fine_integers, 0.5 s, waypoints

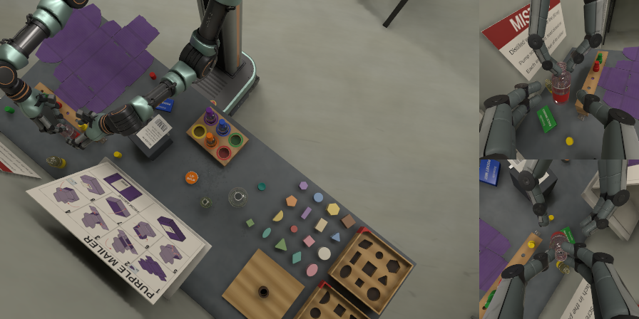R 690 19 257, 11 41 -91, 74 58 35, 8, tips 0 -13 145, 12 11 146, -12 12 146. L 672 73 247, 52 -66 -54, -85 -43 -30, 54, tips 0 36 145, 12 -35 147, -12 -35 147. Base. Camera 564 644 1303, -13 -10 -99, -62 78 0
68990,1908,25737,-12409,-27249,-6559,783,0,-1300,14486,1152,1138,14633,-1151,1249,14622,67196,7258,24664,20662,-15047,13437,5369,0,3585,14547,1152,-3491,14654,-1151,-3496,14662,0,0,0

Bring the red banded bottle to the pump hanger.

68990,1908,25737,-12409,-27246,-6560,0,0,114,13878,1151,-232,14041,-1152,121,14176,67536,6507,24064,20527,-14789,13510,4846,0,3185,14547,1151,-3091,14654,-1152,-3096,14662,85,-7,0
